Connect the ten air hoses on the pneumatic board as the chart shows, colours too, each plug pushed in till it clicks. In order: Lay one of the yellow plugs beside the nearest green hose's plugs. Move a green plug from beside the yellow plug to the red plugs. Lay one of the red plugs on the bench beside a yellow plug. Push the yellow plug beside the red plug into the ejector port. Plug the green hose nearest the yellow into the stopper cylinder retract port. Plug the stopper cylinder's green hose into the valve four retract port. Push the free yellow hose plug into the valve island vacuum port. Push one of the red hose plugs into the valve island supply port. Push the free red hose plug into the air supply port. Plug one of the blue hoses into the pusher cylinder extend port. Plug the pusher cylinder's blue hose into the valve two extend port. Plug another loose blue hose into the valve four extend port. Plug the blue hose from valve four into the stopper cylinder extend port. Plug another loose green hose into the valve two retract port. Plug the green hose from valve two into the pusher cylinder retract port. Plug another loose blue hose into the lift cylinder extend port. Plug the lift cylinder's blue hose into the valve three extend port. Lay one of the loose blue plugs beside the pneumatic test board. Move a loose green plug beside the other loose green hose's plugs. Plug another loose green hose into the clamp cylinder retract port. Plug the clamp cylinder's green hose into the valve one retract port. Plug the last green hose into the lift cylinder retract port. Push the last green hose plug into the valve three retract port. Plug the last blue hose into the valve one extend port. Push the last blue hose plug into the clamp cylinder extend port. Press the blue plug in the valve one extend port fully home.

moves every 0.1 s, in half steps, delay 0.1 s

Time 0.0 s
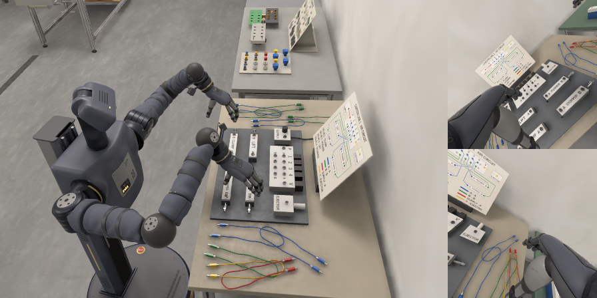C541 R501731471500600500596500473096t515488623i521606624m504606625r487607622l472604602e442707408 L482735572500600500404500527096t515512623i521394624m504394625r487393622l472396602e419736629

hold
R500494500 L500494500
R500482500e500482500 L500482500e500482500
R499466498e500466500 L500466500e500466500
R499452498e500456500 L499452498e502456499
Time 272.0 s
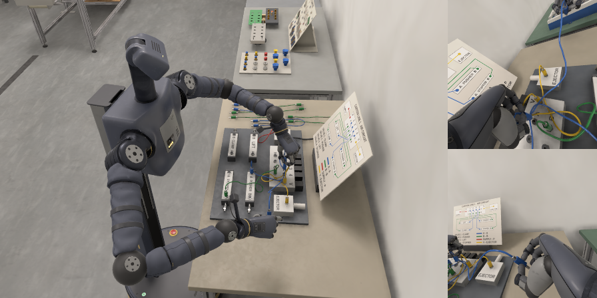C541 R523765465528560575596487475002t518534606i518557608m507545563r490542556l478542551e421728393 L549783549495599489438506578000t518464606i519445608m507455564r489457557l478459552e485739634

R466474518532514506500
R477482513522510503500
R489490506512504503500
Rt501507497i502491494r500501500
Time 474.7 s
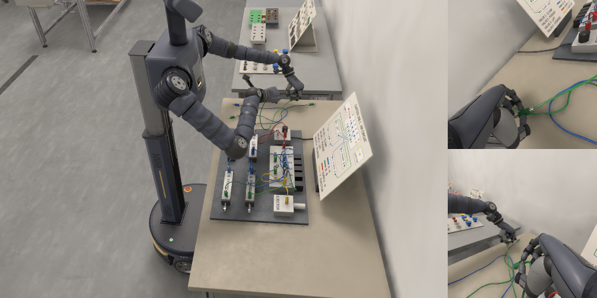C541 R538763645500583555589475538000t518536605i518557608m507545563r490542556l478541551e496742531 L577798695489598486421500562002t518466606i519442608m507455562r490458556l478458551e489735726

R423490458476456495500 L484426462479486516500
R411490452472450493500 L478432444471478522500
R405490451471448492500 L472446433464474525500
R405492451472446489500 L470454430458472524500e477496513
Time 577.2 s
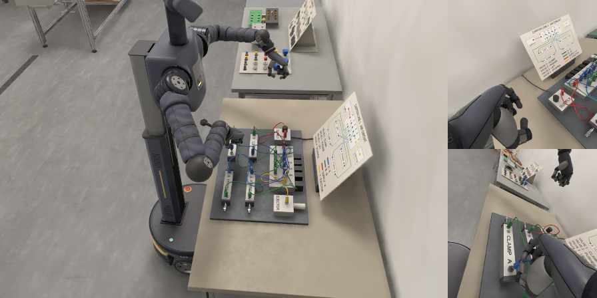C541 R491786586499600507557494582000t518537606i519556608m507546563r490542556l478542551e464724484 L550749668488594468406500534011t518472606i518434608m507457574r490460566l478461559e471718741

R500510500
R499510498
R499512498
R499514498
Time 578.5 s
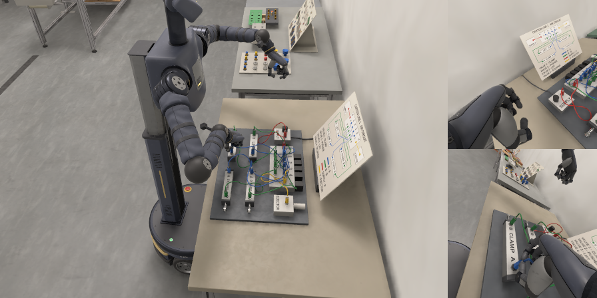C541 R491791586500600507557494582000t518537604i519556607m507546563r490542556l478542551e463726485 L550749668488594468406500534011t518472606i518434608m507457574r490460566l478461559e471718741

R498526494
R497528492
R497530492
hold
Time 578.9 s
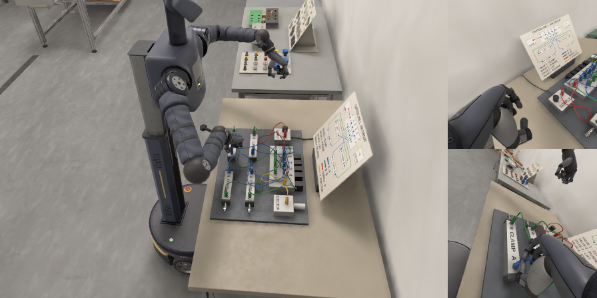C541 R491793585501600508556493582000t518538603i519557605m507546563r490542556l478542551e462726485 L550749668488594468406500534011t518472606i518434608m507457574r490460566l478461559e471718741

R498530494
hold
R501530494
hold
R499528496
hold
R499520498
R499510498
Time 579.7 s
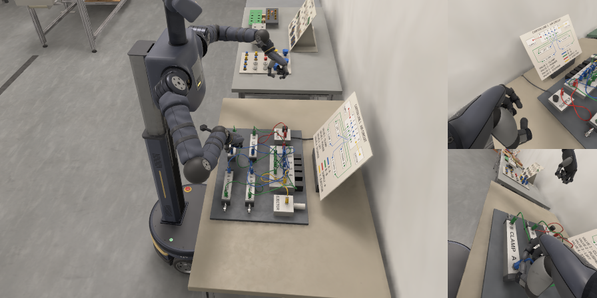C541 R491793586501600508556493582000t518537603i519557605m507546563r490542556l478542551e462726485 L550749668488594468406500534011t518472606i518434608m507457574r490460566l478461559e471718741

R500502500
R500498500
R500498500
hold
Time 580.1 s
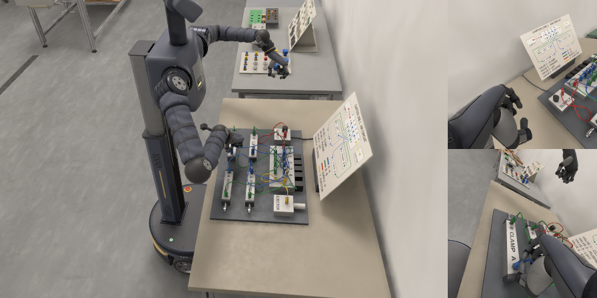C541 R491792586500600507557495582000t518537605i519556607m507546563r490542556l478542551e463726485 L550749668488594468406500534011t518472606i518434608m507457574r490460566l478461559e471718741

hold
Rr500501500
Rt500502499i500498498m500499502r500500502l500499501
Rt500494501i499507500m500498507r500498506l501499503
Rt499490500i498513500m500500507r500498505l501498507
Rt499487501i498513500m500499509r500498507l501499505
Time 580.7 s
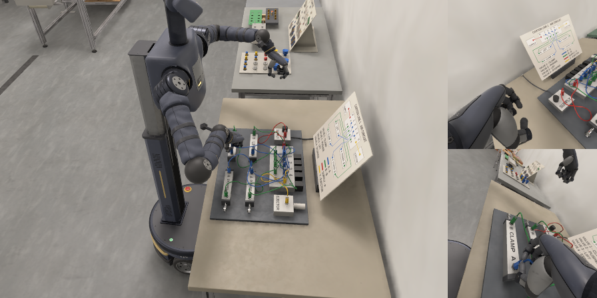C541 R491792586500600507557495582000t518536605i519557607m507544566r490542558l478541552e463726485 L550749668488594468406500534011t518472606i518434608m507457574r490460566l478461559e471718741

Rt499490501m499500507
Rt500496500m499500506l500500502
Rm500500504r500500502
Rt499496500i499505500m500500503l500500502
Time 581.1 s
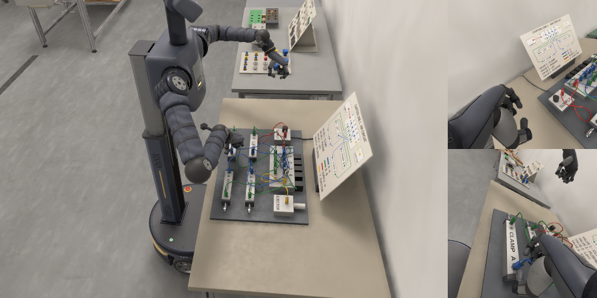C541 R491792585500600507557495582018t517523606i517570607m506544575r490540565l479540557e463726485 L550749668488594468406500534011t518472606i518434608m507457574r490460566l478461559e471718741

R500498500t498494500i499506500
R500492500t499496500i499504500
R500488500t499491506i499509508m500501500l500499501
R500484500t500489513i499511516
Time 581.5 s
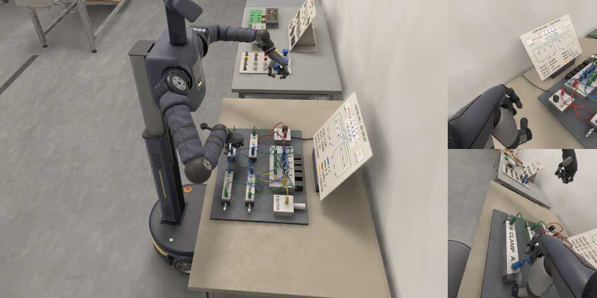C541 R491791585500600507557495582025t516519606i516575607m506543577r490540566l479540559e463726485 L550749668488594468406500534011t518472606i518434608m507457574r490460566l478461559e471718741

R500478500t500487516m500500498
R500474500i500504507
R500470500i500503502m500500498e511482494
R500464500i500502501m500500499
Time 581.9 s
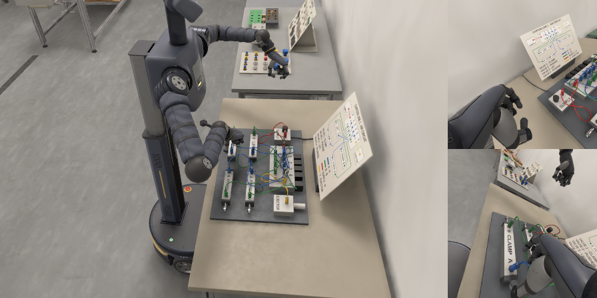C541 R491786585500600507557495582045t516505623i515587623m506544575r490540566l478539560e463724484 L550749668488594468406500534011t518472606i518434608m507457574r490460566l478461559e471718741

R500460500
R502460499
R502476499
hold
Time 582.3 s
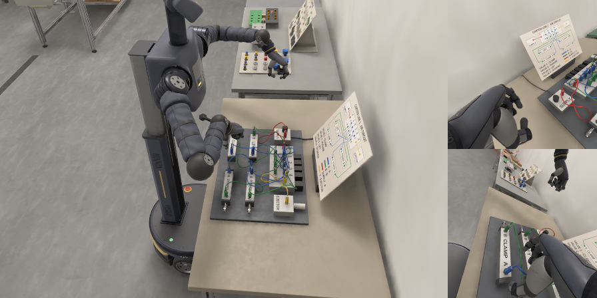C541 R491779585500600507557494582047t516505624i515589624m506544575r490540566l478539560e465720483 L550749668488594468406500534011t518472606i518434608m507457574r490460566l478461559e471718741

hold
R517488499500502500500
R539474495501506502500
R563460487502510503500
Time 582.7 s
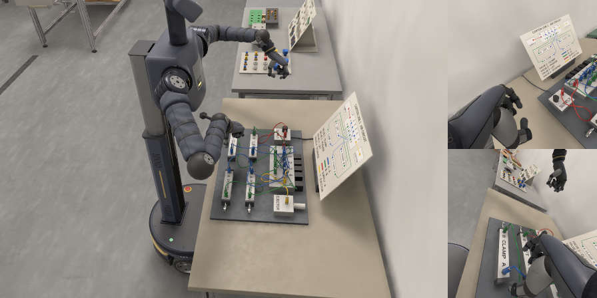C541 R493776585500600507557495582047t516504624i515589624m506544574r490540566l478539560e466719483 L550749668488594468406500534011t518472606i518434608m507457574r490460566l478461559e471718741

R577448476502516506500
R583440460503524508500
R576440442506530508500
R558448418506534508500
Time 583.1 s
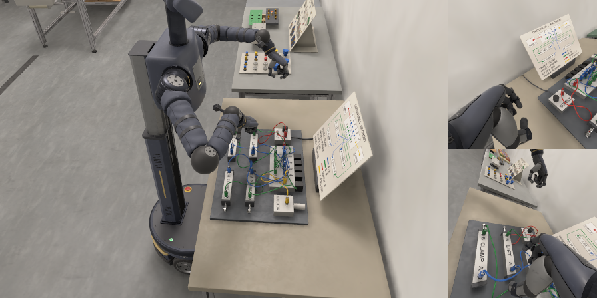C541 R508766580497600509567496574047t516505624i515589624m506544574r490540566l478539560e469710481 L550749668488594468406500534011t518472606i518434608m507457574r490460566l478461559e471718741

R541460399507536510500
R526470389509538508500
R521476386510540507500
R517480387510540507500
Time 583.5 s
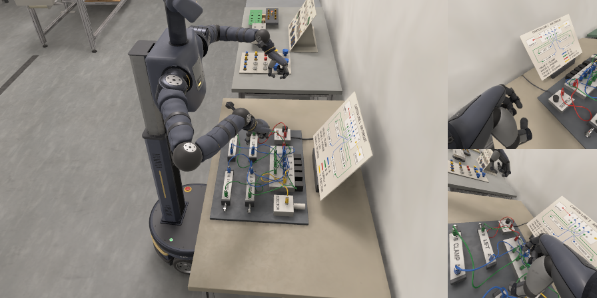C541 R518756560494599516585497553047t516505624i515589624m506544574r490540566l478539560e454700474 L550749668488594467406500534011t518472606i518434608m507457574r490460566l478461559e471718741

R516482385510538507500
R513484385510538507500
R510486387510536507500
R507486397511534504500
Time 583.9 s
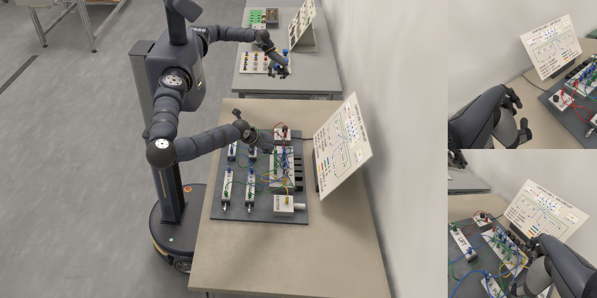C541 R522752535495596526597498526047t516505624i515589624m506544574r490540566l478539560e435693472 L550749668488594467406500534011t518472606i518434608m507457574r490460566l478461559e471718741

R507488410508530501500
R505492431506522501500
R504496452504514502500
R502498476501508502500
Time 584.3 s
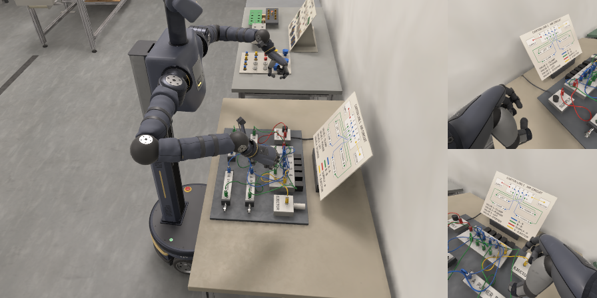C541 R523749516499594533600499504047t516505624i515589624m506544574r490540566l478539560e425690473 L550749668488594468406500534011t518472606i518434608m507457574r490460566l478461559e471718741

hold
hold
hold
Lt500501502i500499502
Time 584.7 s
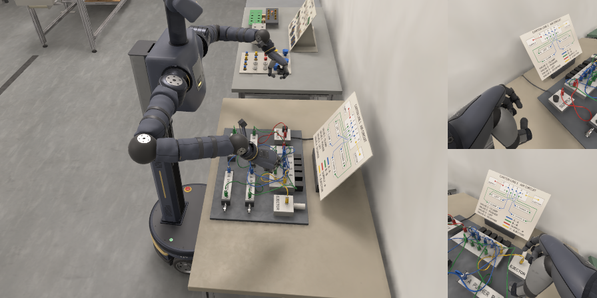C541 R524749513500594534600500500047t516505624i515589624m506544574r490540566l478539560e424689473 L550749668488594468406500534011t518472606i518434608m507457574r490460566l478461559e471718741

Lt500507509i498491510
Lt501520517i497476516
Lt501530516i498468513
Lt499530508i500475505
Lt497520500i501485498
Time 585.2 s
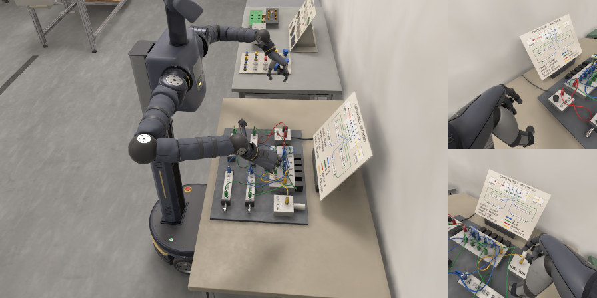C541 R524749513500594534600500500047t516505624i515589624m506544574r490540566l478539560e424689473 L550749668488594468406500534043t519491623i514409625m507457574r490460566l478461559e471718741

Lt497510497
Lt498504499i500497499
hold
hold
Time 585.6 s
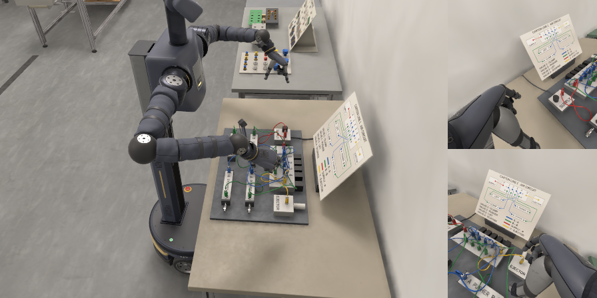C541 R524749513500594534600500500047t516505624i515589624m506544574r490540566l478539560e424689473 L550749668488594468406500534069t515511623i515397625m507457574r490460566l478461559e471718741

L501502482502498499500t500487501i500509501
L504508459504496499500t500484501i500511501
L506514432509494498500t500486501i500512501
L510518407512492496500t500488500i500513500
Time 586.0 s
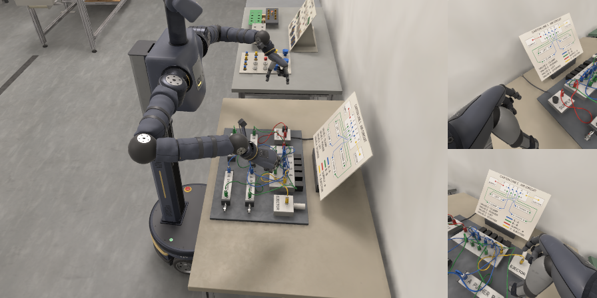C541 R524749513500594534600500500047t516505624i515589624m506544574r490540566l478539560e424689473 L551750664489594469405500532056t515501624i515404625m507457574r490460566l478461559e474719740

L511520389514490495500t500486500i500513500
L511520379514488495500t500487500i500512500
R499500498 L511520376514488495500t500489500i500512500
L511520376515488496500t500491500i500512500
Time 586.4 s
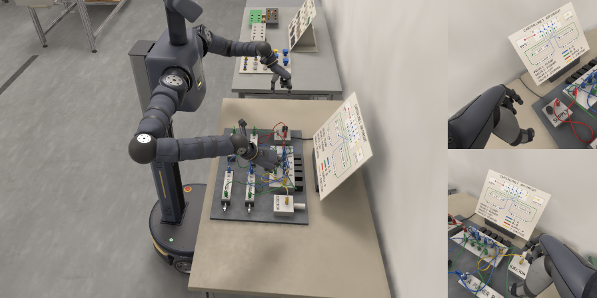C541 R524749513500594534600500500047t516505624i515589624m506544574r490540566l478539560e424689473 L553754642494597477403499525032t515485624i515419625m507457574r490460566l478461559e492736723

L512522378515488496500t500492500i500512500
R500500500 L512522378515488496500t500491500i500512500
L511522379515488496500t500490500i500505500
L512524380515488496500t500496500i500505500
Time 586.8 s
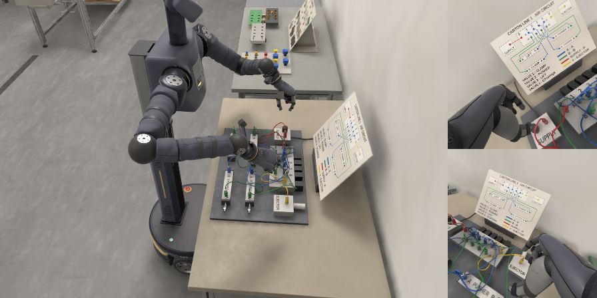C541 R524749513500594534600500500047t516505624i515589624m506544574r490540566l478539560e424689473 L556759615497599488401499516014t515475625i515434626m507457574r490460566l478461559e508747694

L511542389513490498500t500496500
L509560403512492499500t500497499i501506499m500500499
L506578432508494497500t500498500i500501500m499500500
L504584462503496498500
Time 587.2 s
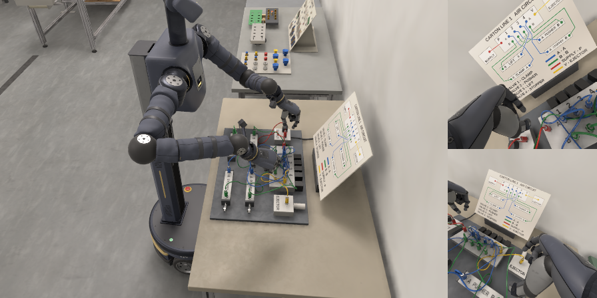C541 R524749513500594534600500500047t516505624i515589624m506544574r490540566l478539560e424689473 L559768591499600498400499509005t515468624i516440625m507457574r490460566l478461559e514748668

L500574487e484516495
L500552500
L500528503500500500500
L501510502
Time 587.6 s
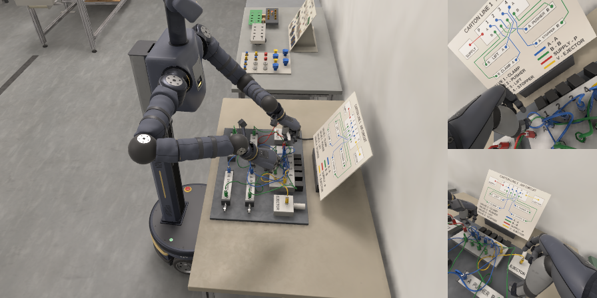C541 R524749513500594534600500500047t516505624i515589624m506544574r490540566l478539560e424689473 L559783586500600500400500507004t515467625i516439626m506457574r490460566l478461559e510751664

hold
hold
hold
hold
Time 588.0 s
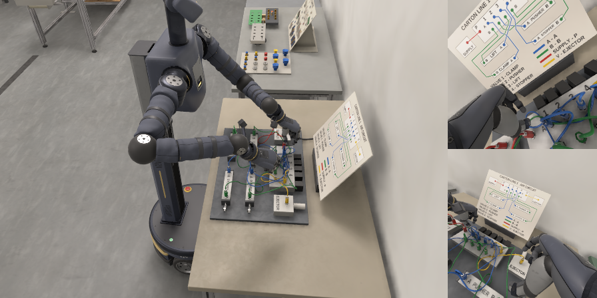C541 R524749513500594534600500500047t516505624i515589624m506544574r490540566l478539560e424689473 L559784586500600500400500507004t515467625i516439626m506457574r490460566l478461559e510752664

hold
hold
L500518500
L502536499498498501500
